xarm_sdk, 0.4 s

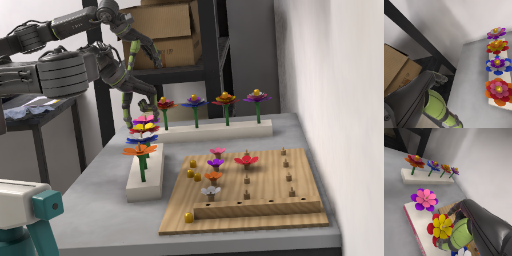R 418 -301 143, 5 2 -100, 99 -9 5, 42, tips 16 7 125, 15 84 126, 7 43 70, -10 40 63, -22 40 57. L 646 36 235, 0 0 -100, -100 0 0, 96, tips 15 12 123, 21 -106 124, 4 -106 125, -13 -107 122, -28 -104 102. Base. Camera -356 -1619 482, 56 79 -24, 80 -59 -10
right.set_servo_cartesian([417.6, -301.4, 142.7, 177.2, -1.2, 84.9])
right.set_gripper_position(372)
right.move_thumb(15.5, 6.7, 124.7)
right.move_index(14.9, 84.1, 125.9)
right.move_middle(6.6, 43.1, 70.1)
right.move_ring(-9.6, 40.3, 62.9)
right.move_little(-21.6, 39.5, 57.0)
left.set_servo_cartesian([645.9, 36.0, 235.4, 179.9, 0.1, -90.0])
left.set_gripper_position(850)
left.move_thumb(15.1, 12.0, 123.1)
left.move_index(21.1, -105.6, 124.2)
left.move_middle(4.0, -106.2, 125.3)
left.move_ring(-12.6, -106.9, 121.5)
left.move_little(-28.2, -104.4, 102.2)
base.move(0.0, 0.0, 0.0)

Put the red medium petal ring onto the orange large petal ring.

right.set_servo_cartesian([440.6, -337.5, 160.2, 177.5, -1.1, 80.3])
right.set_gripper_position(399)
right.move_thumb(15.6, 5.8, 124.7)
right.move_index(14.9, 88.2, 125.9)
right.move_middle(6.6, 43.1, 73.4)
right.move_ring(-9.5, 40.3, 65.4)
right.move_little(-21.6, 39.5, 58.5)
left.set_servo_cartesian([645.7, 36.2, 235.5, 179.9, 0.1, -90.0])
base.move(-0.1, 0.0, 0.0)
